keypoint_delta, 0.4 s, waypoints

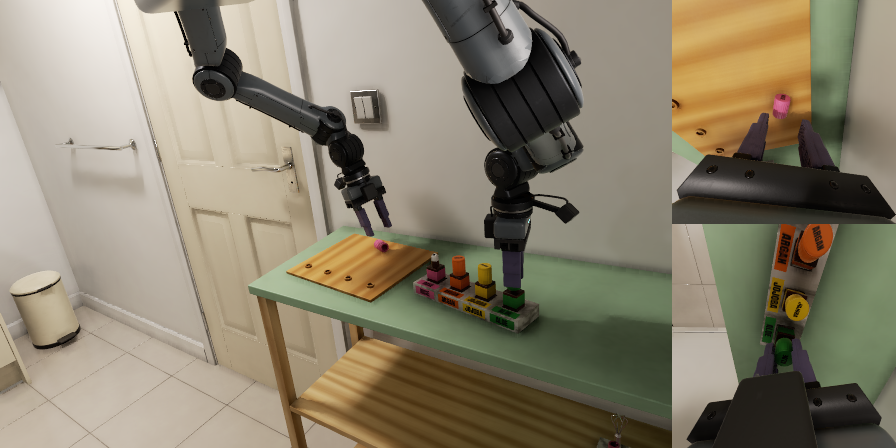R 259 447 787, 0 100 0, 44 0 90, 24. L 40 465 1151, 26 95 -16, 88 -17 44, 43. Base. Camera 538, -5 36 93, 99 14 0

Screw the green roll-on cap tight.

R499501501487500529517500467 L500500500 B500500500
